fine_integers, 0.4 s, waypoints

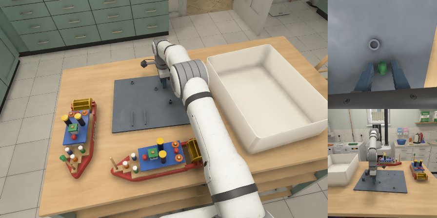R 798 52 30, 0 0 -100, 100 2 0, 32. Base. Camera 49 156 796, 60 -8 -79, -18 -98 -5
79771,5226,3003,-21984,-22409,-16,3214,0,0,0

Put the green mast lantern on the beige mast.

79793,5229,2965,-21999,-22411,-29,14,11,4,0
